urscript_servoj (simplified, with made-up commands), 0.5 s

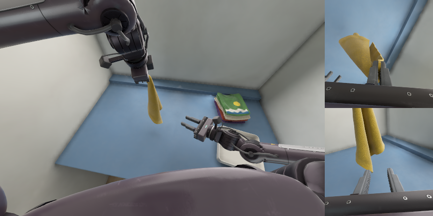R joints 82 94 -143 133 27 8 49, 386 -178 193, 70 66 -27, 68 -73 0, 36. L joints 121 21 -91 104 -84 5 85, 498 0 406, 44 -10 -89, 90 2 44, 3. Torso joints 787. Base. Camera 127 -14 689, 59 -9 -80, -16 -99 0
right: servoj([1.4290, 1.6395, -2.4874, 2.3214, 0.4663, 0.1391, 0.8582])
right: rq_move(171)
left: servoj([2.1092, 0.3583, -1.5874, 1.8144, -1.4584, 0.0897, 1.4861])
left: rq_move(247)
set_torso([0.787])
set_base([0.000, 0.000, 0.0000])

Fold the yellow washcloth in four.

left: servoj([2.1094, 0.3585, -1.5872, 1.8145, -1.4585, 0.0904, 1.4847])
left: rq_move(245)
set_base([0.000, 0.000, 0.0001])
